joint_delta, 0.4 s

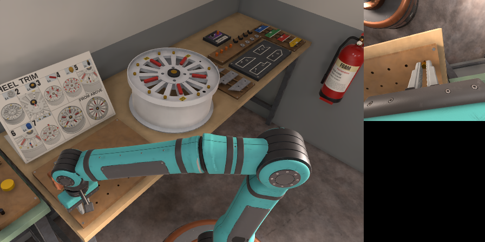R joints -41 -10 120 -1 70 36, 415 310 26, 1 0 -100, -10 99 0, 11. Base. Camera -105 459 919, 48 -53 -70, -69 -72 8

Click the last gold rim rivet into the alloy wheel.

R571465445501589428489 B500500500
